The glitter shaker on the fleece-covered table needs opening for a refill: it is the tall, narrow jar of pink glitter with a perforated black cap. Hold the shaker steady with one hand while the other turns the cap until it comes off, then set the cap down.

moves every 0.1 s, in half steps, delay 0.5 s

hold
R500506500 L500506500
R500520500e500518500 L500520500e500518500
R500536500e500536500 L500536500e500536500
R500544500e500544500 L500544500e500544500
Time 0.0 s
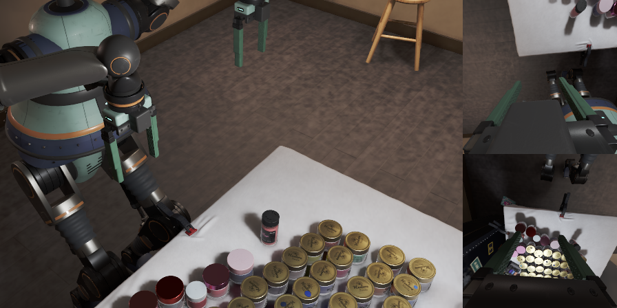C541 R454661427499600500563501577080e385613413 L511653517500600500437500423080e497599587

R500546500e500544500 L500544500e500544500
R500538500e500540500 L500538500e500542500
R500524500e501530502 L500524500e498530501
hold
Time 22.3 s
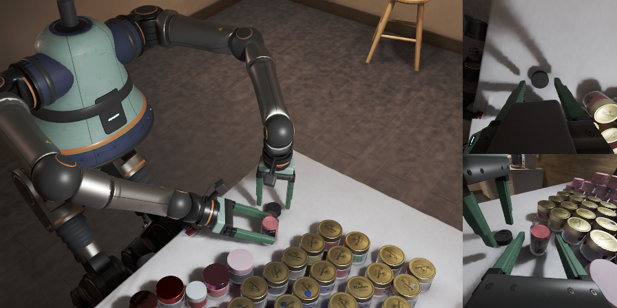C541 R522729448592539503503500400064e416661420 L527729469500600500599500484060e509653536

R483486500
R494492500
hold
hold
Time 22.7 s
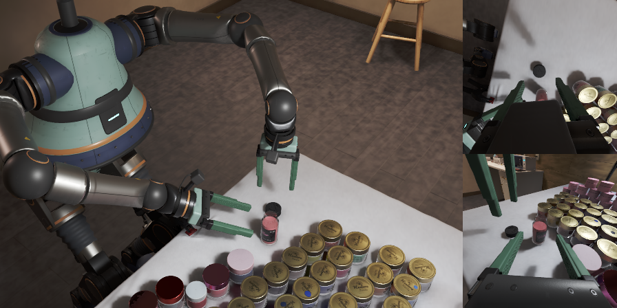C541 R508719447592539503503500400073e404653412 L527712469500600500599500483066e509644537

hold
hold
hold
hold
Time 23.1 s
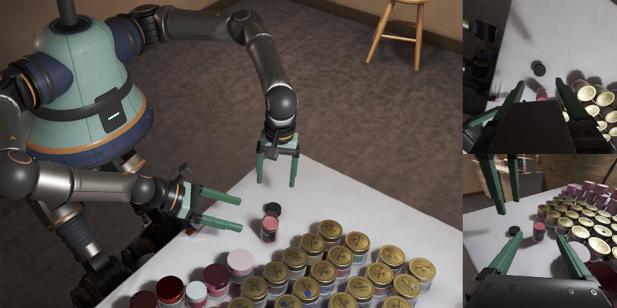C541 R504716447592539503503500400073e402651412 L527711469500600500599500484066e509644537

hold
hold
hold
hold
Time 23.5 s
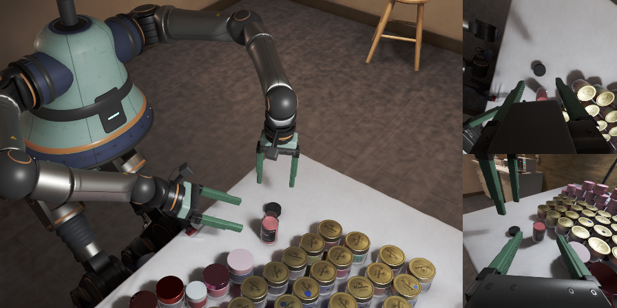C541 R505716447592539503503500400073e402651412 L527712469500600500599500484066e509644537

hold
hold
hold
hold
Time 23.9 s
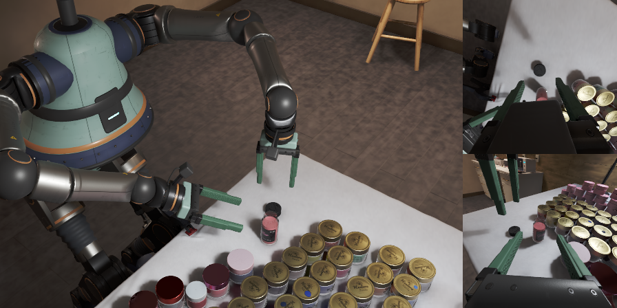C541 R505716447592539503503500400073e402651412 L527712469500600500599500484066e509644537

done
